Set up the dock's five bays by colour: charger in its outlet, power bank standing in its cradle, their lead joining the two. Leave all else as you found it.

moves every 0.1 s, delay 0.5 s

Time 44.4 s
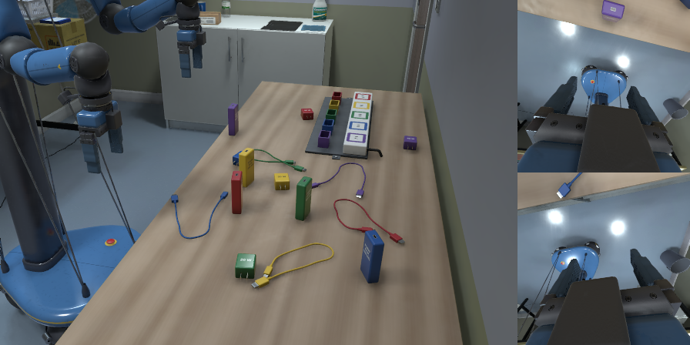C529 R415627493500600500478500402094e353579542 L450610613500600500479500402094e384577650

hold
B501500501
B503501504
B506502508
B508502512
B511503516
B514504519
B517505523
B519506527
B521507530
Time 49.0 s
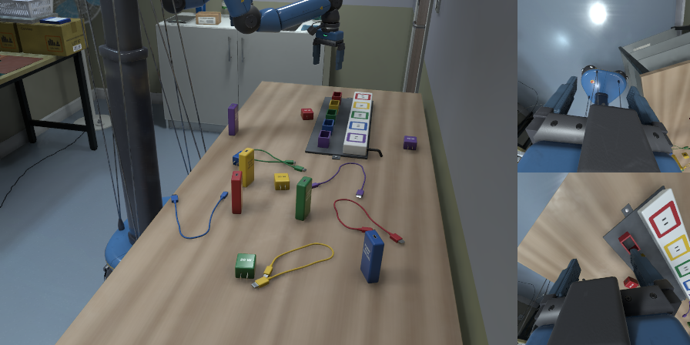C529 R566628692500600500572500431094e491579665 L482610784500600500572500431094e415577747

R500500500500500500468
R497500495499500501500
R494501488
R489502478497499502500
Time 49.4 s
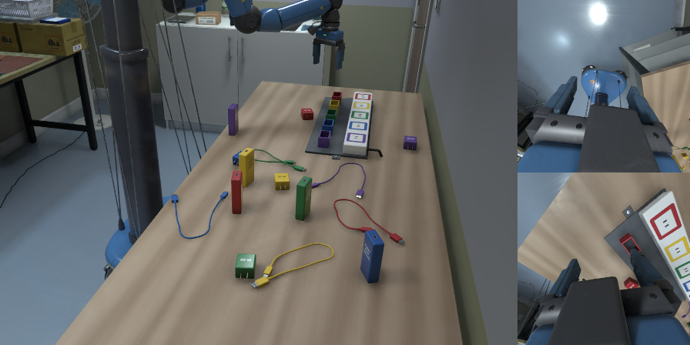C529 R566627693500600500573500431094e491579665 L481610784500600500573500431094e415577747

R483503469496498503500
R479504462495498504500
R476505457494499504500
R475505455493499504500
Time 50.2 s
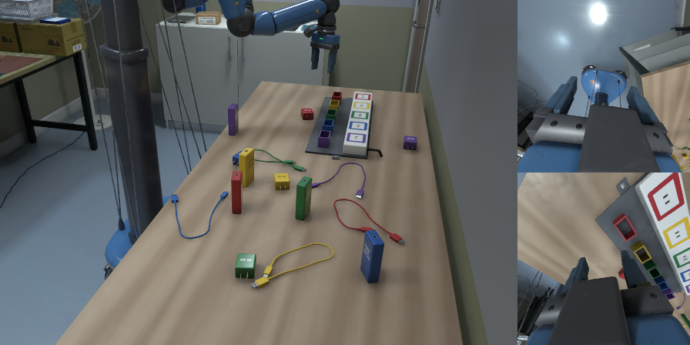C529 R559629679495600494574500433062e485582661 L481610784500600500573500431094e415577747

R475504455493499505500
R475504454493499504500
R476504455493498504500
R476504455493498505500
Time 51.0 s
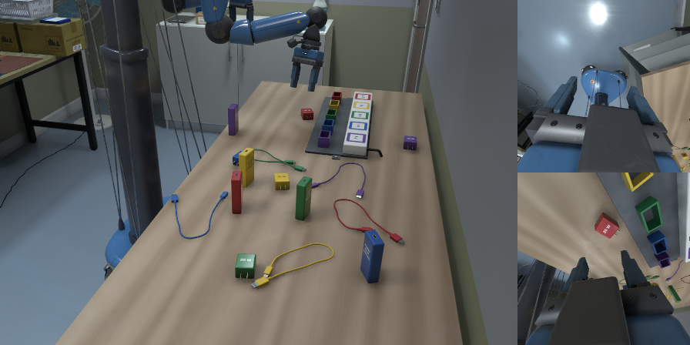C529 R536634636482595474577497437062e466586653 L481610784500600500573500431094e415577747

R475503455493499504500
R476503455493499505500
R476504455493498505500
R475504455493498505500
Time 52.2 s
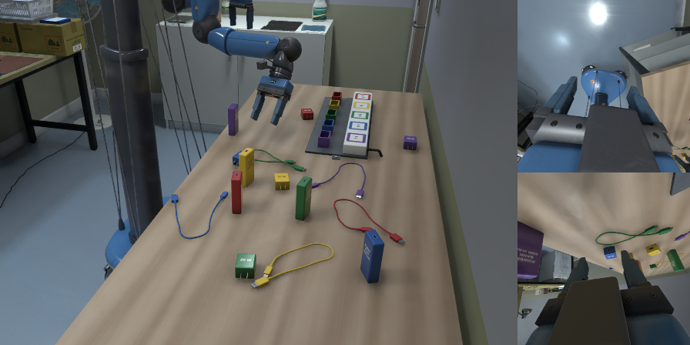C529 R503639577466578447583498444062e459586655 L481610785500600500573500431094e415577747

R494505486496498502500
R498503494
R500501498
hold
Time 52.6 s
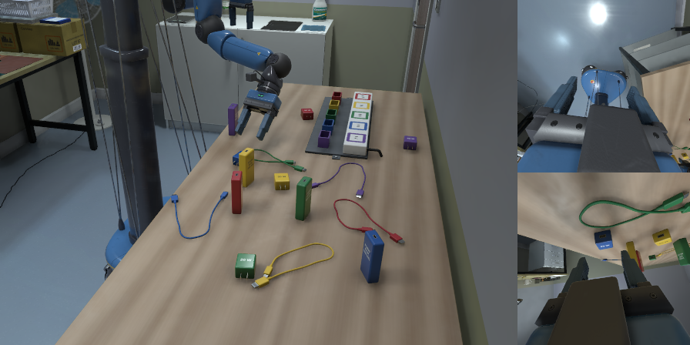C529 R493643559462568438585500448062e462586652 L481610784500600500573500431094e415577747

hold
R500504500
R500508500
R500513499
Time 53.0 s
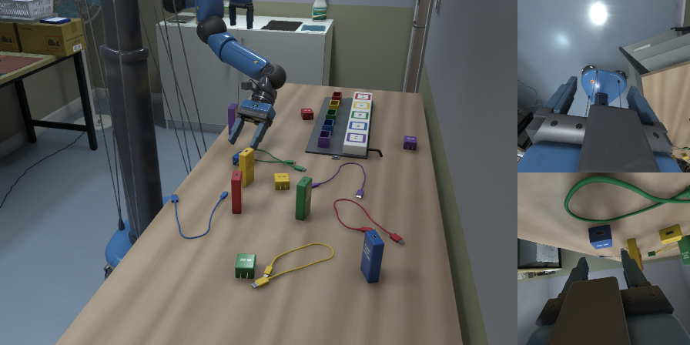C529 R490645554461564434586500450062e463586651 L481610785500600500573500431094e415577747

R500516499
R500517499
R500516500
R500511500
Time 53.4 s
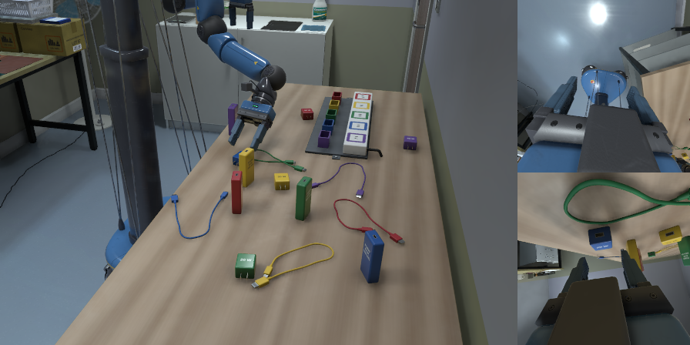C529 R490647554461564434586500450062e463586651 L481610785500600500573500431094e415577747

R500505500
R500501500
hold
R500500500500500500460
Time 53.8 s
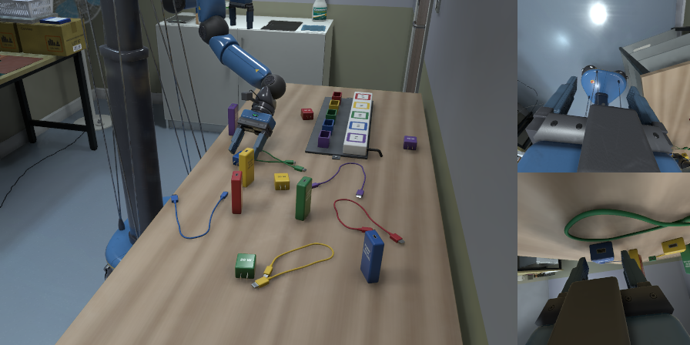C529 R490654553461564434586500449062e465585648 L481610784500600500573500431094e415577747

R500500500500500500460
R500500500500500500460
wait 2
R500500500500500500460
R500500500500500500490
R500500500500500500490
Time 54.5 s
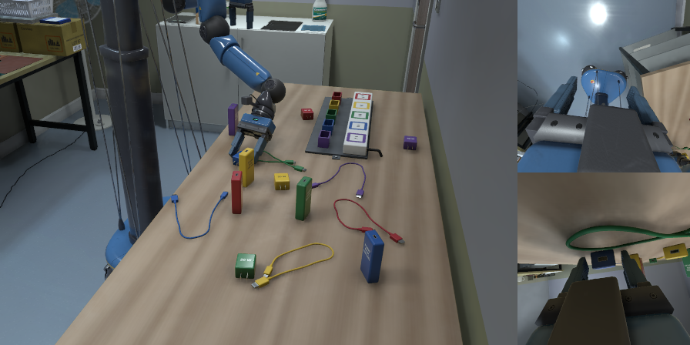C529 R490656553461564434586500450062e465585648 L481610785500600500573500431094e415577747

R500500500500500500490
hold
hold
hold
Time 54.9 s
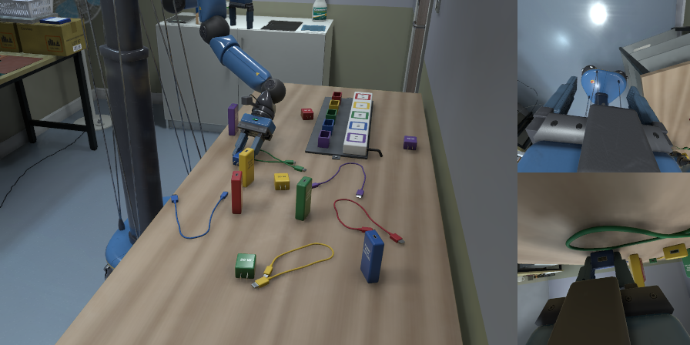C529 R490656553461564434586500450037e465585647 L481610784500600500573500431094e415577747

hold
R500497500
R501494500500501499500
R503491502501502497500
R506488504502504494500
R511488507504506491500
R517488509505508488500
R522490512505509486500
R525492514505509485500
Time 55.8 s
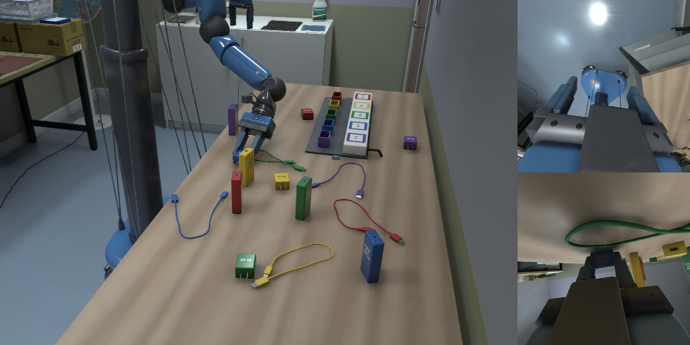C529 R490654553461565434586499449037e465585648 L481610784500600500573500431094e415577747

R528492515506510485500
R530492516506510485500
R532492517506509485500
R534491518506509485500
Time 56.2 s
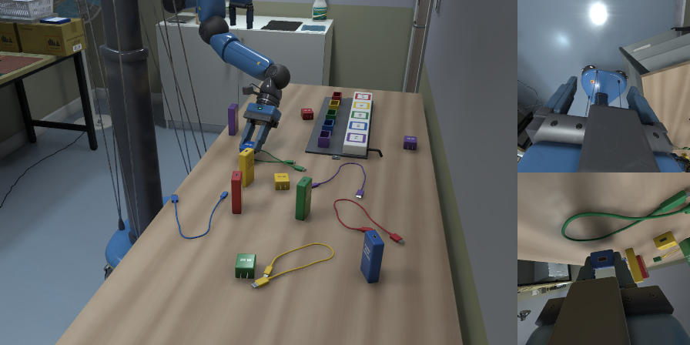C529 R498649558467576443578488439037e465585648 L481610785500600500573500431094e415577747

R534491518506510485500
R535491518506509485500
R536490518506509484500
R536490518506509484500
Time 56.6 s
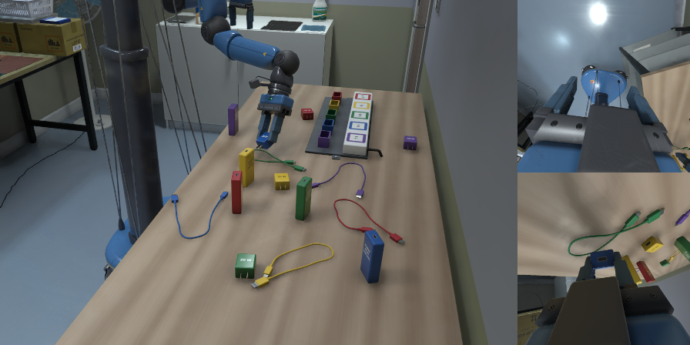C529 R511645565479586455564477427037e467585647 L481610784500600500573500431094e415577747

R536490518506509485500
R536490519507509485500
R536490518507509485500
R536491518506509485500
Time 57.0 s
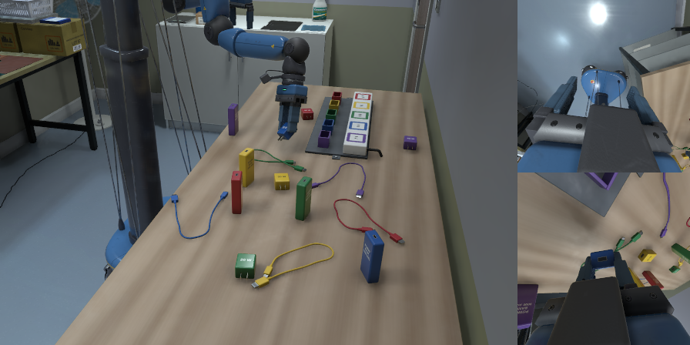C529 R527641573494593465546471416037e469585646 L481610784500600500573500431094e415577747

R536493518506509485500
R535494517507509484500
R535495517507509484500
R534496516506509485500
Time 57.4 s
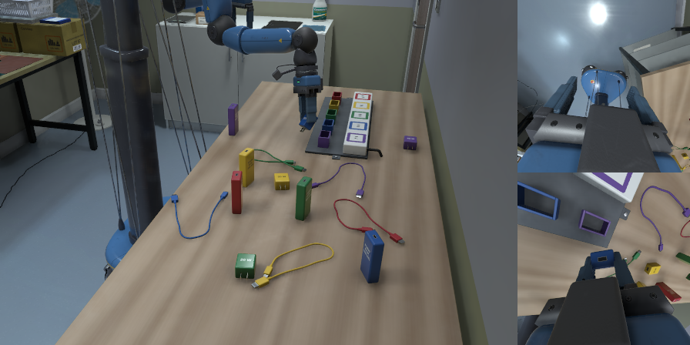C529 R541637581509596473529471409037e471585645 L481610784500600500573500431094e415577747

R533497516506509485500
R531499515507509485500
R528501513507508485500
R525503511506508485500
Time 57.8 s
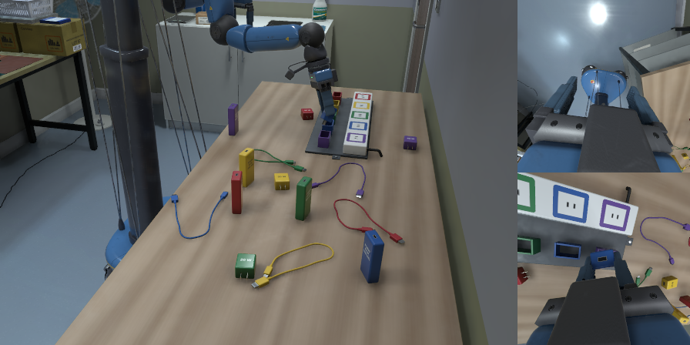C529 R559634590530593480507477403037e474584645 L481610784500600500573500431094e415577747

R520505510506508487500
R516505508505507489500
R510504504504505491500
R505503502502503494500
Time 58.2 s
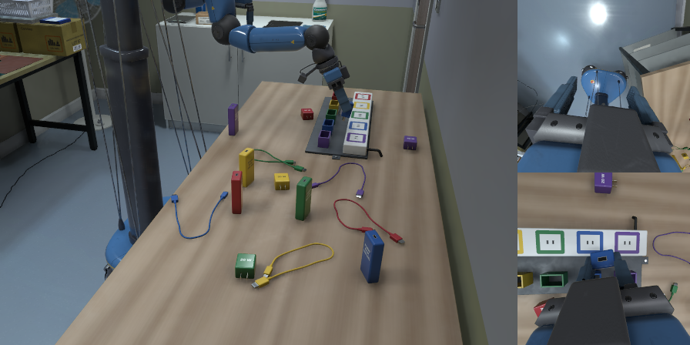C529 R573633596548586484490488401037e475584645 L481610785500600500573500431094e415577747

R502502501
hold
hold
hold
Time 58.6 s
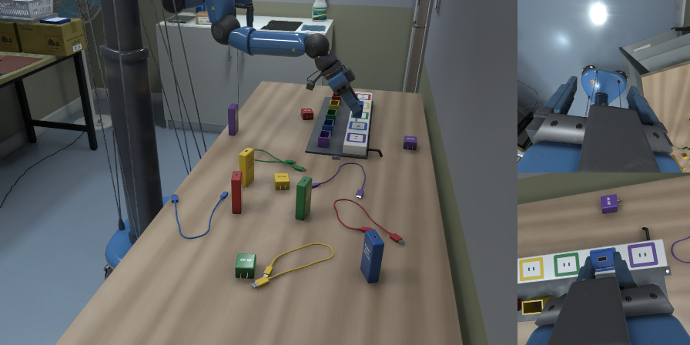C529 R580636600561578485478498402037e474584646 L481610785500600500573500431094e415577747

R500502500
R500504500501501500500
R500506500
R501508499500501499500
R501507499
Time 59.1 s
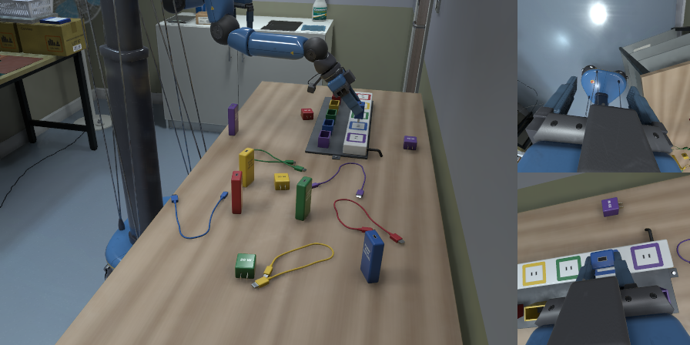C529 R581636600562577485477499403037e474584646 L481610784500600500573500431094e415577747

R500506500
R500507500
R500509500
R501512499500500501500
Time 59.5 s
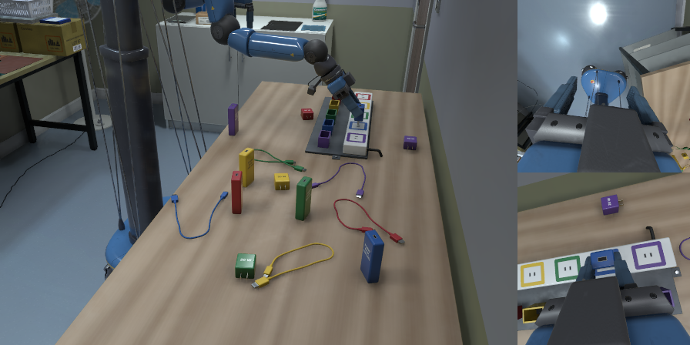C529 R581639600562577485476500403037e474584646 L481610785500600500573500431094e415577747

R502513499501500502500
R502514499501500502500
R502516499500500502500
R503517499
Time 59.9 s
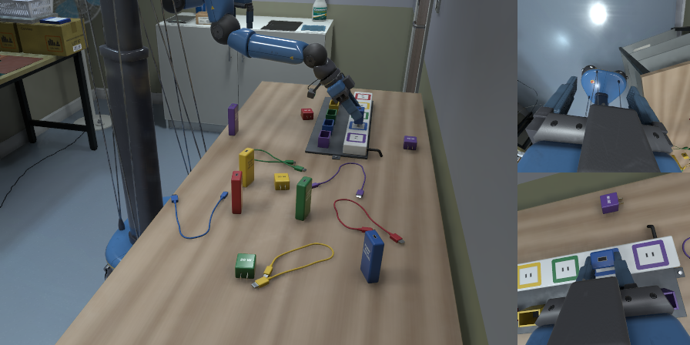C529 R581642600563576484475500403037e475584646 L481610785500600500573500431094e415577747

R503520499500500503500
R503521499
hold
hold
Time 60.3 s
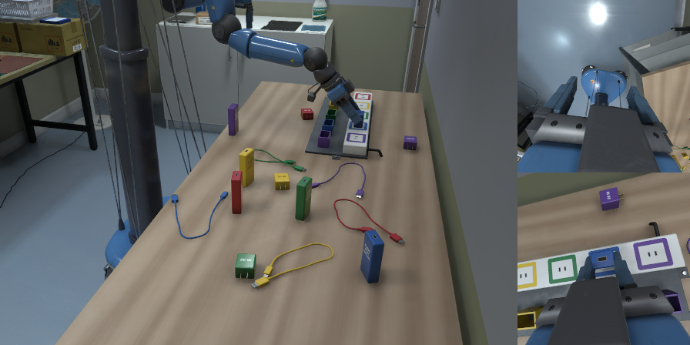C529 R581644600562577485476501403037e476584645 L481610785501600500573500431094e415577747

R503518499
R502515499500501502500
R502510500
R501504500500500501500
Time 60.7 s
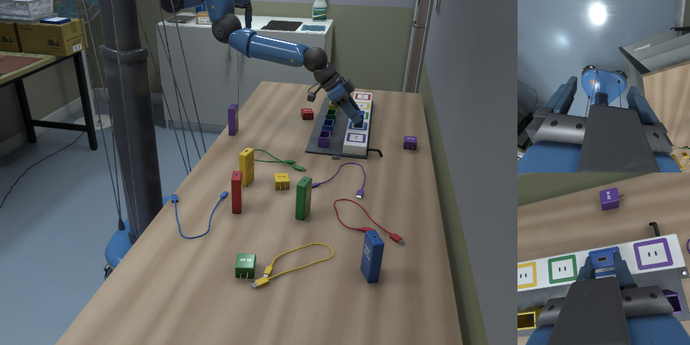C529 R581644600562577485476501403037e477584645 L480610785501600500573499431094e415577747

R500500500
R500498500500500500500
R500497500
hold
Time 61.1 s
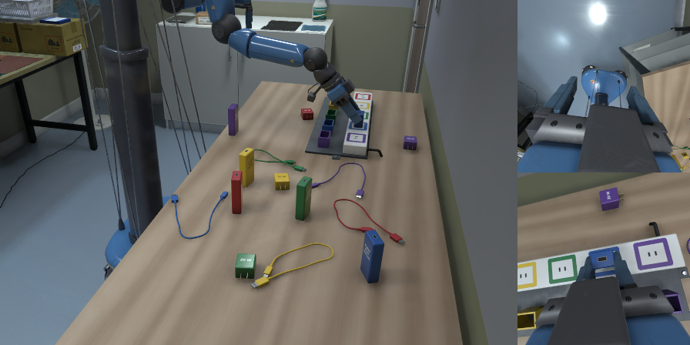C529 R581644600562577485475501403037e476584645 L481610785500600500573500431094e415577747

hold
hold
R500498500
R500500500499500499518
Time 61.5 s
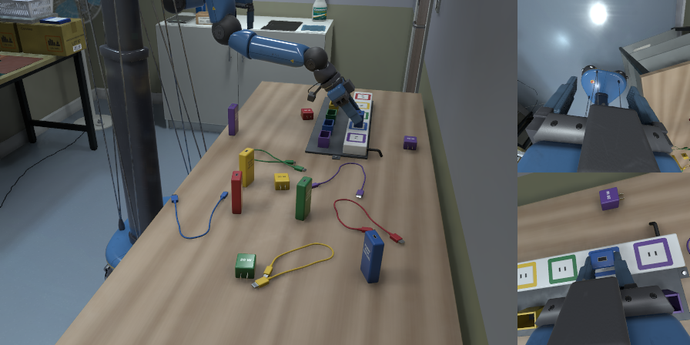C529 R581644600562577485475501403037e475584646 L482610784500600500573500431094e416577747

hold
hold
hold
hold
hold
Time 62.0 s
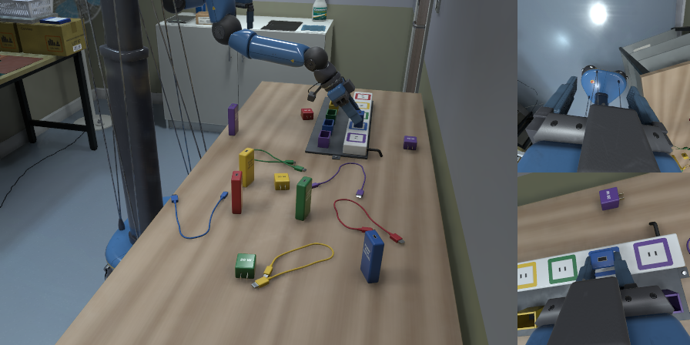C529 R581644600562577484475500403037e475584646 L481610784500600500573500431094e415577747

R499499500
R498496500
R498491500
R498484501
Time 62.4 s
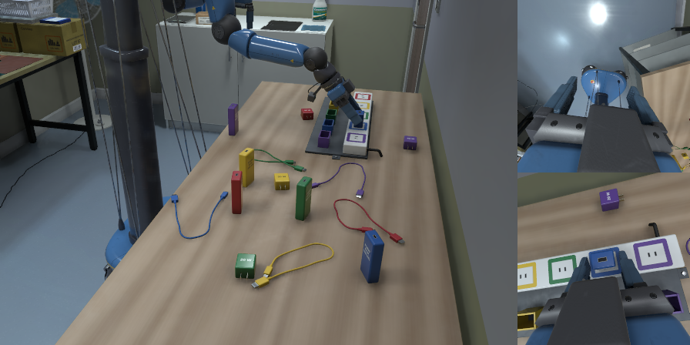C529 R581644600563576484475500403055e475584646 L481610784500600500573500431094e415577747

R499476501500500501517
R501468502498498502500
R504462502496496503500
R508458502494494505500
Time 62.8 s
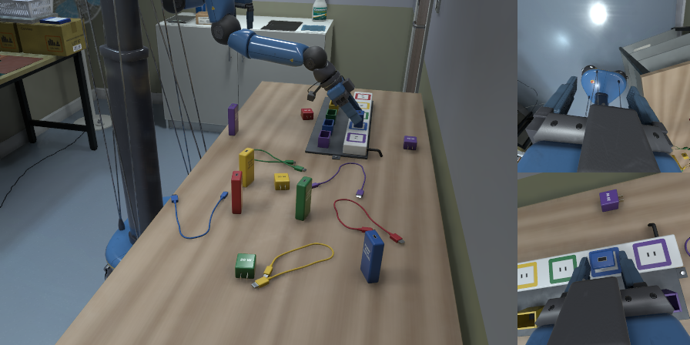C529 R581642600563576484475500403055e474584646 L481610784500600500573500431094e415577747

R513456503493492506500
R517456504493492506500
R519457504493493505500
R520456504492492505500
